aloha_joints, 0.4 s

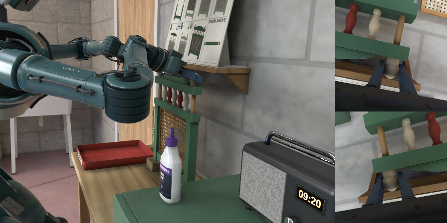R joints 76 47 -66 124 -153 84 -112, 556 -177 401, 91 -2 -41, 2 100 -1, 29. L joints 95 38 -87 120 -148 83 -97, 554 103 402, 91 -3 -41, 4 100 0, 29. Torso joints 332. Base. Camera 107 -1023 499, 38 90 -20, 92 -38 3
[1.656, 0.664, -1.522, 2.097, -2.591, 1.440, -1.691, 0.26, 1.324, 0.822, -1.150, 2.156, -2.678, 1.471, -1.946, 0.26, 0.332, 0.000, 0.000, 0.000]

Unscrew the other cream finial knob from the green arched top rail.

[1.718, 0.503, -1.590, 2.006, -2.573, 1.710, -1.497, 0.00, 1.298, 0.967, -1.111, 2.159, -2.501, 1.137, -2.146, 0.00, 0.331, 0.000, 0.000, 0.000]
